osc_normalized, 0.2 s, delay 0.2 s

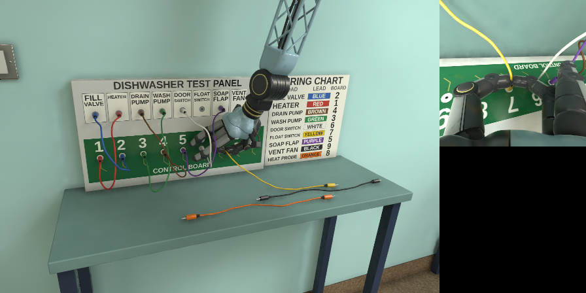R 798 9 99, 54 10 -84, 21 95 24, 0, tips 0 -13 156, 30 102 174, 0 7 159, -30 97 176. Camera 117 626 450, 70 -62 -34, -65 -76 3

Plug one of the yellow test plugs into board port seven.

[-0.009, -0.009, 0.007, 0.000, 0.000, 0.001, 1.00, 0.000, 0.000, 0.000, 0.000, 0.000, 0.000, 0.000, 0.000, 0.000, 0.000, 0.000, 0.000]
